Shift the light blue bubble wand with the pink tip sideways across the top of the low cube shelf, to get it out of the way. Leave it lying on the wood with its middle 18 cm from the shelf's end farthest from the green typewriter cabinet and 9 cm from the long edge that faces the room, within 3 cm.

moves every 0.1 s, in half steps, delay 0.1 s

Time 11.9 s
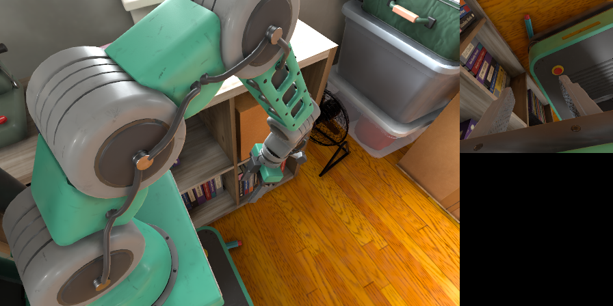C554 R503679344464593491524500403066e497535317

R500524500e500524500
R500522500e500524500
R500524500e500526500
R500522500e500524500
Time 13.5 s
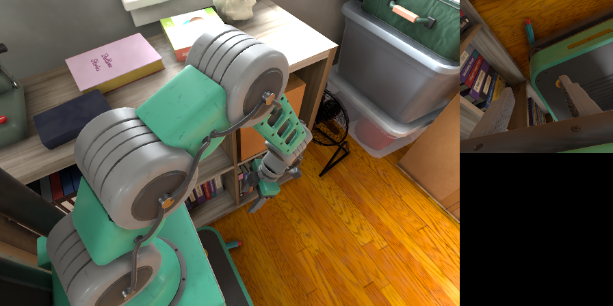C554 R503698345464593491524500403066e498554317

R500522500e500522500
R500522500e500522500
R500520500e498522500
R500520500e500522500
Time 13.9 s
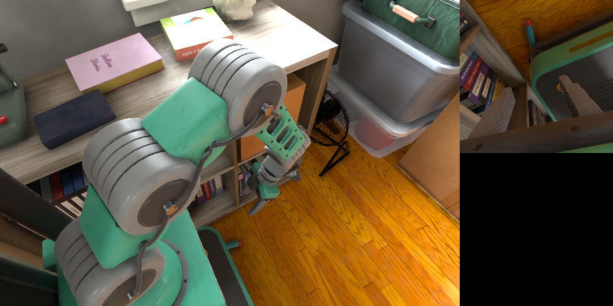C554 R503703345464593491524500403066e498559317

R500522500e500524500
R500526500e500526502
R500524498e500524500
R500522500e500522500
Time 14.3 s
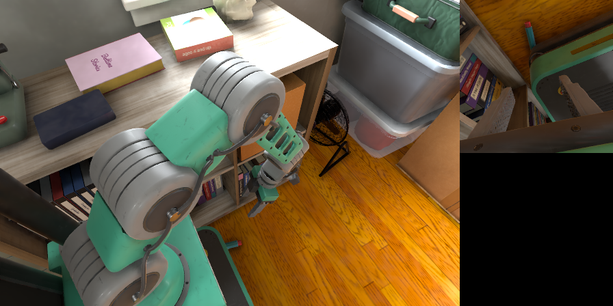C554 R503707345464593491524500403066e498563317

R500520500e500522500
R500522500e500524502
R500520500e500520500
R500520500e500520500
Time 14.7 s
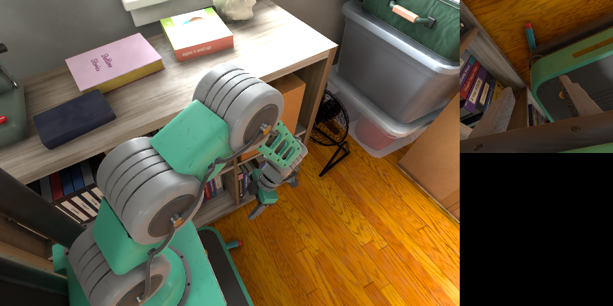C554 R503711345464593491524500403066e497567317

R500522500e500522500
R500524500e500524502
R500522500e500522500
R500518500e500520500
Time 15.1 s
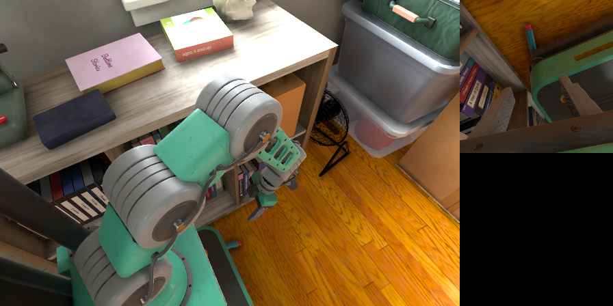C554 R503716344464593491524500403066e498572317

R498516500e498518500
R498520500e500522500
R500524500e500524502
R502522500e502524500
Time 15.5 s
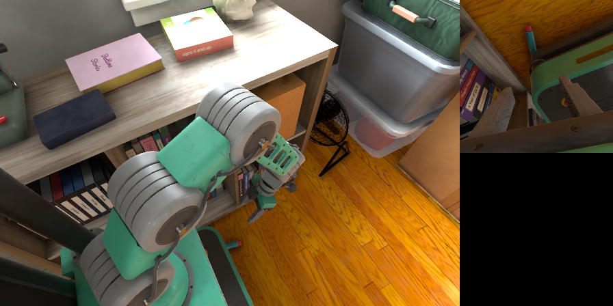C554 R502720345464593491524500403066e497575317

R502522500e502522500
R500520500e500520500
R498520500e500520500
R500520500e500522500
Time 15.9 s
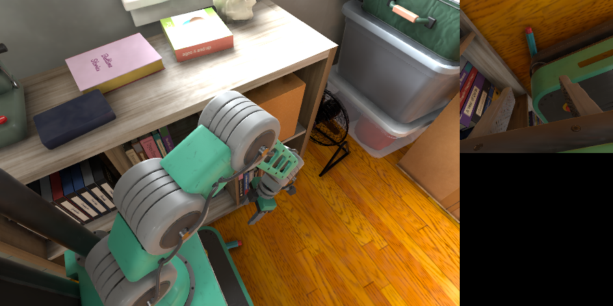C554 R503724345464593491524500403066e498580317

R500518500e500520500
R500518500e500518500
R500516500e500518500
R500520498e500520500
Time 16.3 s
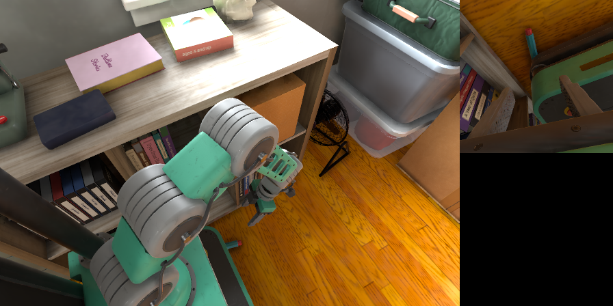C554 R503728345464593491524500403066e497583317

R500518500e500520500
R500522500e500522502
R500518500e500520500
R500520500e500522500
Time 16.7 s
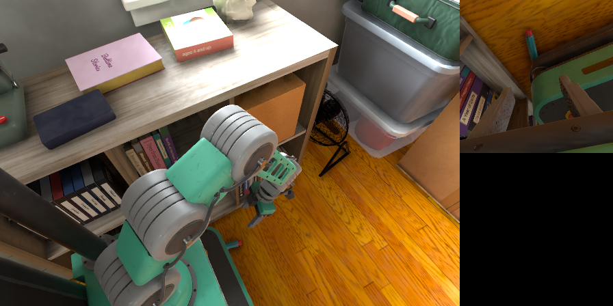C554 R502731345464593491524500403066e497587317

R500520500e500522500
R500524500e500524502
R500522500e500522502
R500520500e500520500
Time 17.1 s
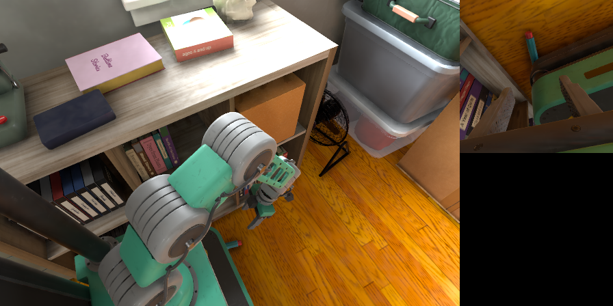C554 R502736345464593491524500403066e497591317

R500518500e500520500
R500520500e500520500
R500520500e500520502
R500518500e500518500
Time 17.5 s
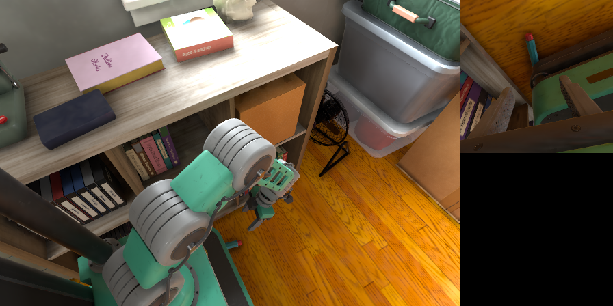C554 R502740345464593491524500403066e497595317

R500516500e500518500
R500518500e500520500
R500520500e500520500
R500520500e500520500
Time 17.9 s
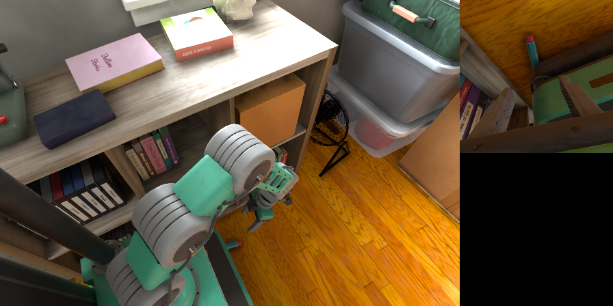C554 R502743345464593491524500403066e497599317

R500518500e500518500
R500516500e500518500
R500518500e500520500
R500520500e500522500
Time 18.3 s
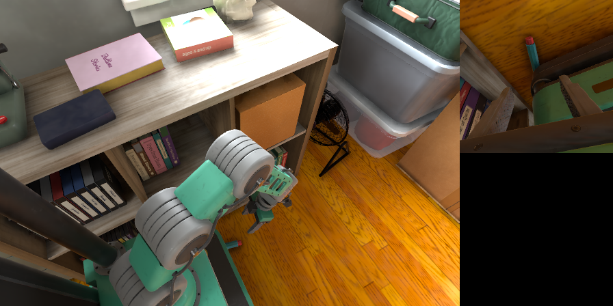C554 R503747345464593491524500403066e497603317

R500520500e500522500
R500522500e500522502
R500520500e500520502
R500516500e500518500
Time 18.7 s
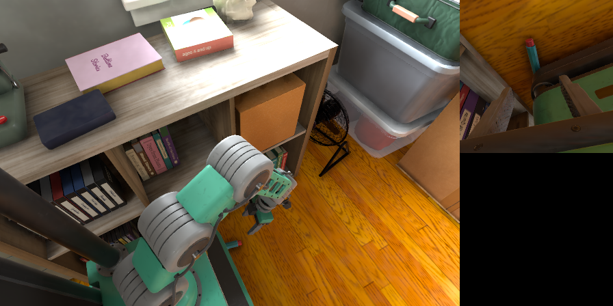C554 R502751345464593491524500403066e497607317

R500516500e500518500
R500518498e500518500
R500518500e500518500
R500518500e500518500
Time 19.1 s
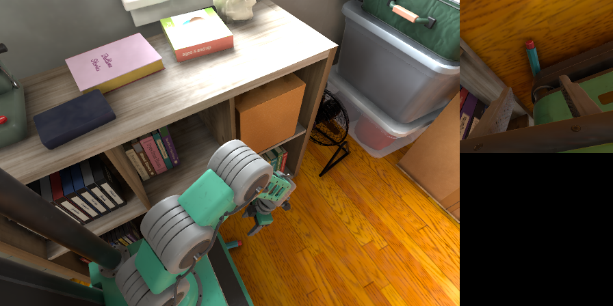C554 R502754344464593491524500403066e497610317

R500518500e500518502
R500514500e500514500
Re498510498
Re496506496
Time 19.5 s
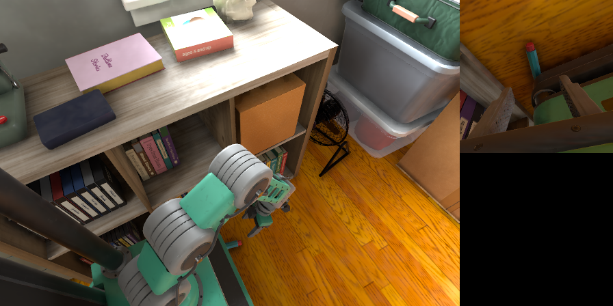C554 R503758344464593491524500403066e497613317

hold
hold
hold
R500504500
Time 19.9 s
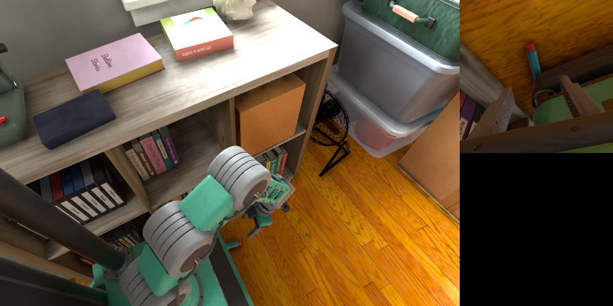C554 R502758344464593491524500403066e497614317

R496516500
R490532499
R482556500498502502500
R476576498
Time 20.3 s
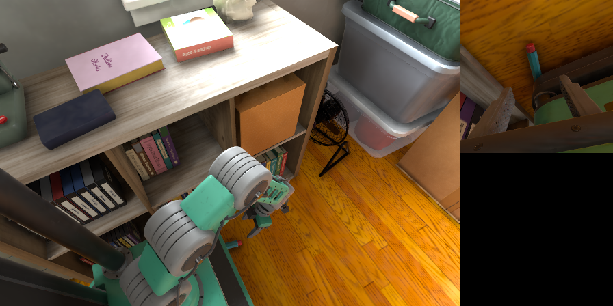C554 R502760345464593491524500403066e498616318

R472592498
R470596499
R468596499
R468592497502502500500
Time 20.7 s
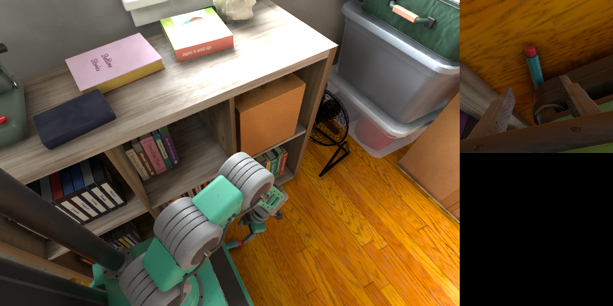C554 R497777344462592490524499403066e500629323

R472580496
R474568496500502500500
R480550498
R486536497
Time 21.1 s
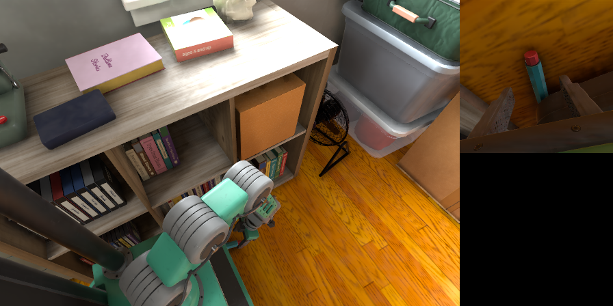C554 R491794344462592491523499403066e501643327

R494518499
hold
hold
hold
